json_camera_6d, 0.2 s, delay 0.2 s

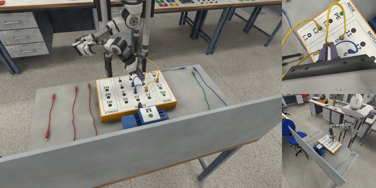R 8 -96 939, 51 61 60, -7 73 -68, 10. Base. Camera 746, 5 -67 -74
{"arm": {"position": [0.008, -0.096, 0.939], "rotation": [0.856, -0.302, -0.419, -0.075, 0.731, -0.679], "gripper": 0.010}, "base": [0.000, 0.000, 0.000]}

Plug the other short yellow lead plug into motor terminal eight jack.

{"arm": {"position": [0.008, -0.090, 0.945], "rotation": [0.837, -0.322, -0.442, -0.075, 0.732, -0.677], "gripper": 0.000}, "base": [0.000, 0.000, 0.000]}
